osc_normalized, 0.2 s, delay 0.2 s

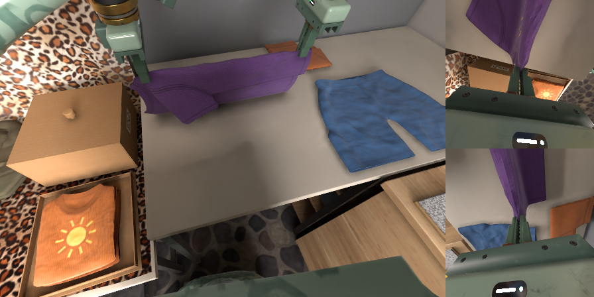R 609 -270 296, 9 2 -100, 99 12 9, 3. L 564 107 295, 8 1 -100, -99 -11 -8, 4. Base. Head -8 56. Camera 169 -10 564, 55 -8 -83, -14 -99 0

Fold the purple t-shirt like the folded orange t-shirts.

[-0.059, -0.012, -0.051, 0.016, -0.063, 0.000, 0.99, -0.060, -0.011, -0.046, 0.003, -0.065, -0.001, 0.93, 0.000, 0.000, 0.000, 0.000, 0.000]
